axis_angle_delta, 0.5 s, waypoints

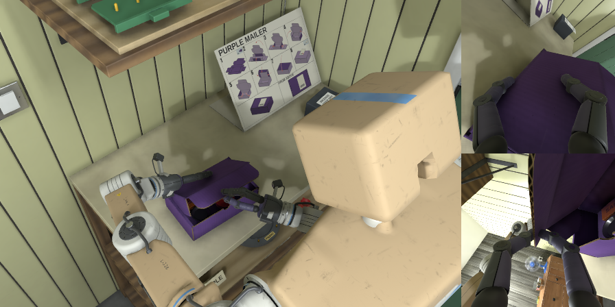R 399 6 166, 76 62 21, 26 1 -97, 0, tips 0 -8 145, 0 7 146. L 542 8 102, 11 -88 -47, -68 -41 60, 80, tips 0 48 146, 0 -49 147. Base. Camera -140 397 1053, 54 -41 -74, -60 -80 0

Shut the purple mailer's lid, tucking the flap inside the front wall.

right position: 1.1 0.0 -3.6; rotation: 0.10 0.91 -0.40 1.1; gripper: 0.0; thumb: 0.0 2.5 -1.5; index: 0.0 -3.4 -2.4
left position: -0.1 0.0 0.0; rotation: -0.26 0.69 -0.67 0.1; gripper: 7.0; thumb: 0.0 0.1 0.0; index: 0.0 0.2 0.0
base: 0.0 0.0 0.0
